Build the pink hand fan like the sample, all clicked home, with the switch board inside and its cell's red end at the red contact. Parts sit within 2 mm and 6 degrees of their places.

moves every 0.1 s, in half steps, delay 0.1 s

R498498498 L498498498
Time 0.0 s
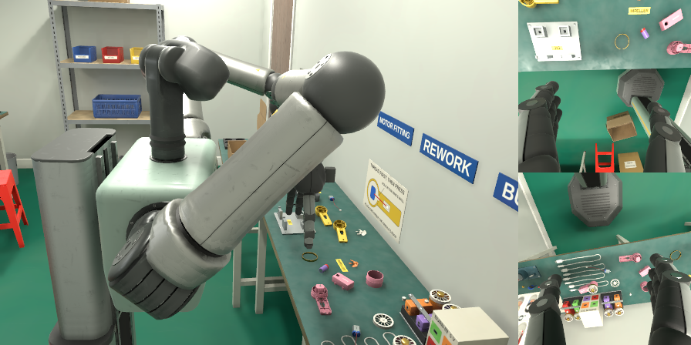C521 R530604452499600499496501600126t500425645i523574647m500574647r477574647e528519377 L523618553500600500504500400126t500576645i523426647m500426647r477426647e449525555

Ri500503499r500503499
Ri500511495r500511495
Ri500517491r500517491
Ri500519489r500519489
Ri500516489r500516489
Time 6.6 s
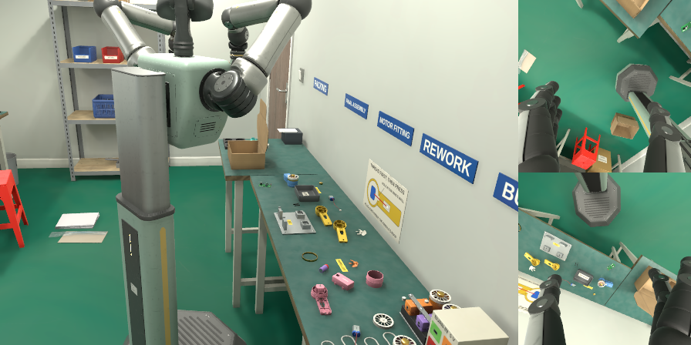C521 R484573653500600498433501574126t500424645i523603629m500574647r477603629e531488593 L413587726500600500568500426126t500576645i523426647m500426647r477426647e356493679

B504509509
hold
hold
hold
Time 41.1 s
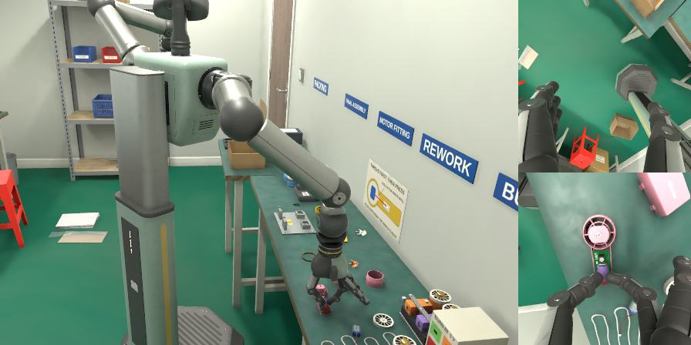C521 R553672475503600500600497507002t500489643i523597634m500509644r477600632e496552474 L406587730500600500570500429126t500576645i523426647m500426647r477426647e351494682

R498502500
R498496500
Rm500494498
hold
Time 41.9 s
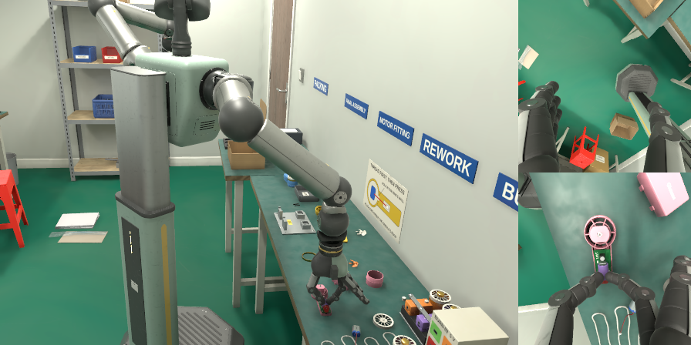C521 R553671475502600500600498507001t500490644i523598634m500508645r477600632e494552474 L407587729500600501570500429126t500576645i523426647m500426647r477426647e351494682

Rt500502499i500501499m500496498
R498500500t500501500m500499500r500501500
R498498500t500499500i500503498m500501500
hold
Rt500498500m500501500
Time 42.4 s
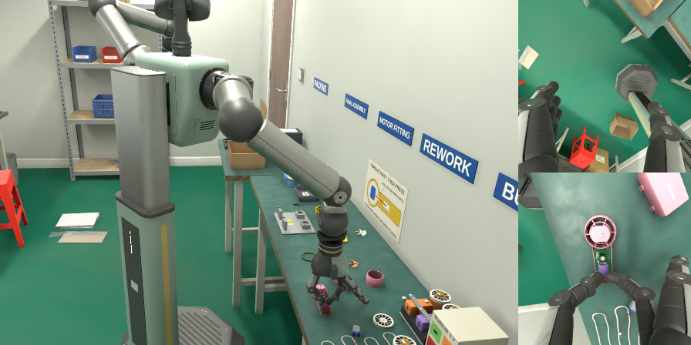C521 R553671475502600500600498508002t500489644i523596635m500509645r477599633e494552474 L407587729500600501570500429126t500576645i523426647m500426647r477426647e351494682

R500500504m500501500
R499502508500500498500t500496500m500503500
R499504512500500496500t500493500i500502499m500507500r500502499
R499506514501500494500t500492501i500503497m500508501r500503498
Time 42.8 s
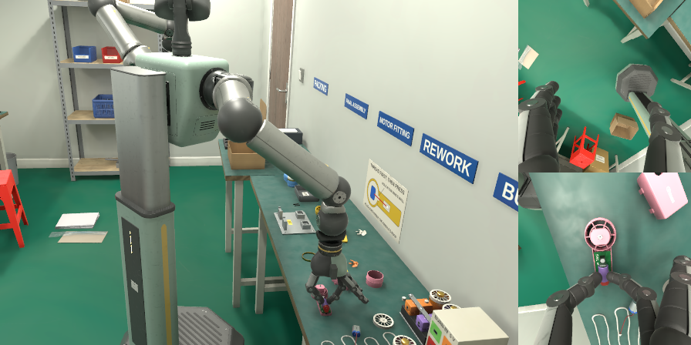C521 R553671476503600500600497508007t500487644i523598634m500511645r477599633e494552474 L407587729500600501570500429126t500576645i523426647m500426647r477426647e351494682

R499506512i500504497r500503497
R497506506500500498500m500504501
Rr500502498
Ri500504496
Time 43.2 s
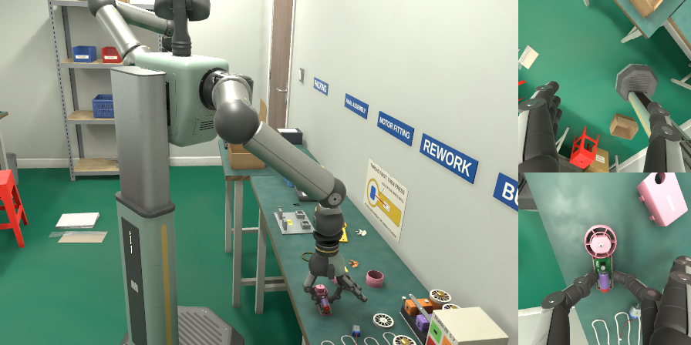C521 R553673478505600501600495507020t500480644i523599632m500518646r477599632e492553474 L407587729500600501570500429126t500576645i523426647m500426647r477426647e351494682

hold
Ri500504496
Rt500501500i500503497m500498500
Rt500504500m500495500r500502498
hold
Rt500504500m500495500
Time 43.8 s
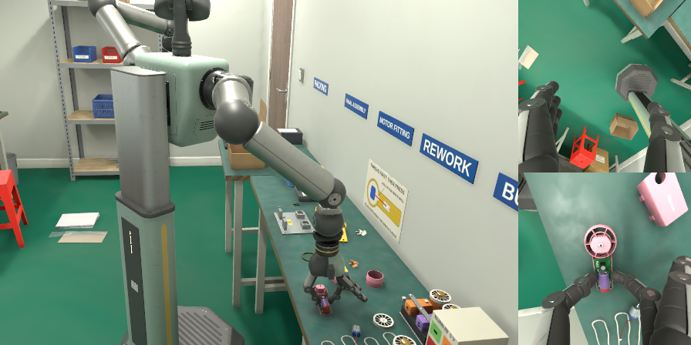C521 R553673478506600501600494507017t500482645i523599633m500516647r477600631e492553474 L407587729500600501570500429126t500576645i523426647m500426647r477426647e351494682

Rt500504500m500495500
Rt500499500m500495500
Rt500503498i500503497m500494497
R500500500t500508497i500501500m500487494r500499500
Rt500513495i500497502m500482491r500496503
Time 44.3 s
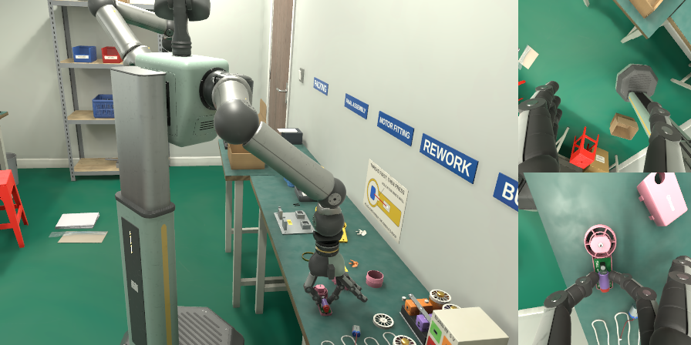C521 R553672478506600501600494507012t500483645i523598633m500512647r477600632e492553474 L407587729500600501570500429126t500576645i523426647m500426647r477426647e351494682

Ri500495504r500494505
Rt500513495i500494505r500495503
Ri500493505r500497502
hold
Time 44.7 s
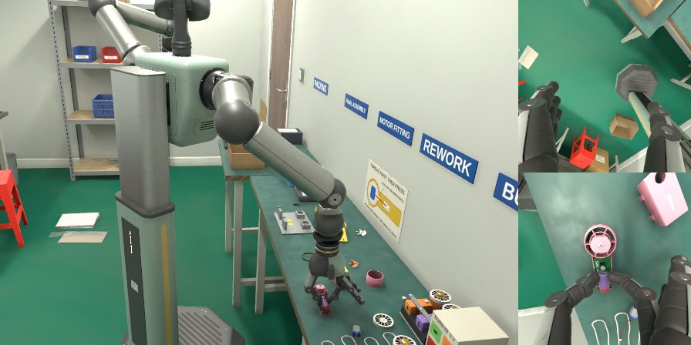C521 R553673478505600501600494507009t500484644i523594636m500511646r477592638e492553474 L407587729500600501570500429126t500576645i523426647m500426647r477426647e351494682

Rr500494503
R500498500i500496502r500495503
R500496500i500496503r500495503
R498494500i500495503r500495503
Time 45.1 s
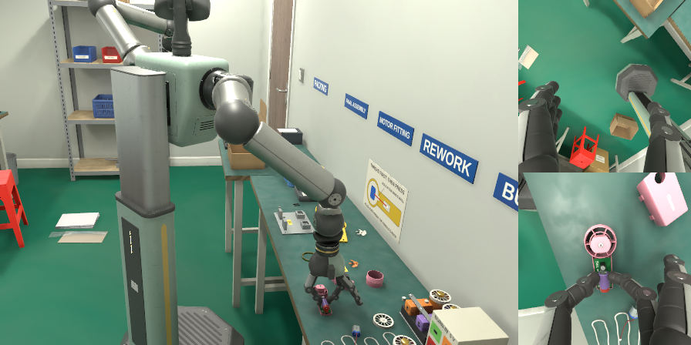C521 R553673478506600501600494507009t500485644i523588640m500511646r477586641e492553474 L407587729500600501570500429126t500576645i523426647m500426647r477426647e351494682

R498494500
Ri500501499
R500496502i500500499
Ri500499500
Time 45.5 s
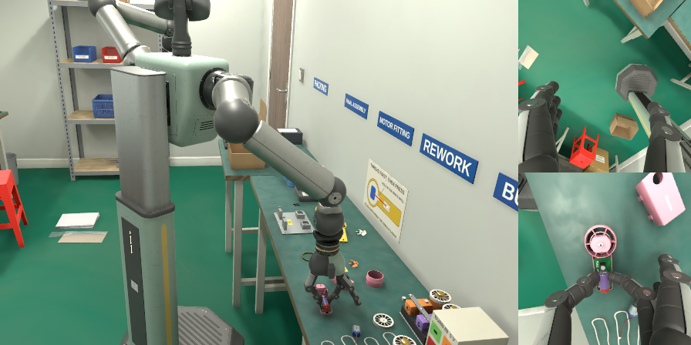C521 R553672478506600501600494507009t500485644i523584643m500511646r477582644e492553474 L407587729500600501570500429126t500576645i523426647m500426647r477426647e351494682

Ri500497502
R498500500i500495502
hold
Ri500498501
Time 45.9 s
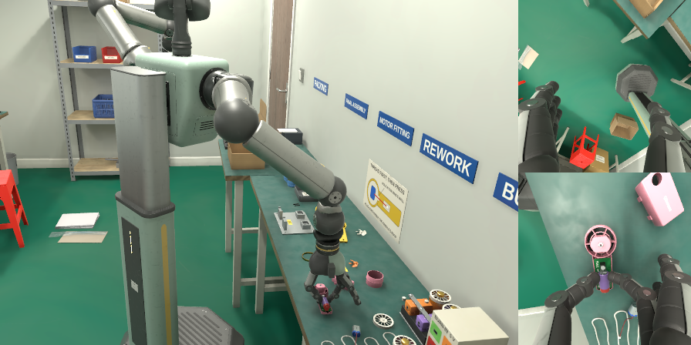C521 R553672478506600501600494507009t500485644i523582644m500511646r477582644e492553474 L407587729500600501570500429126t500576645i523426647m500426647r477426647e351494682

Ri500498501
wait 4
R500500500
R500504500
R498504502
R498504502
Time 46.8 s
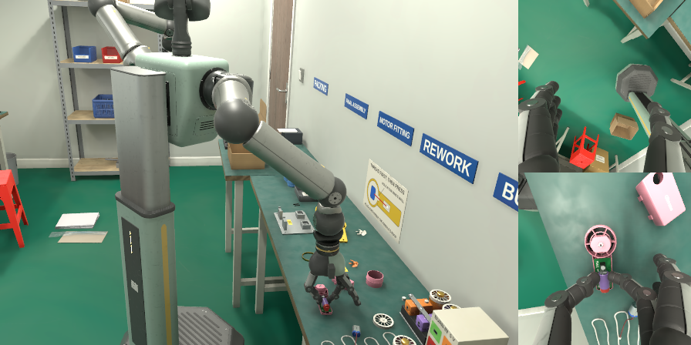C521 R553672478505600501600494507009t500485644i523577645m500511646r477582644e492553474 L407587729500600501570500429126t500576645i523426647m500426647r477426647e351494682

R500502500
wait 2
R500498500t500509497m500487495
Rt500503499m500495498
Rt500499500m500501500
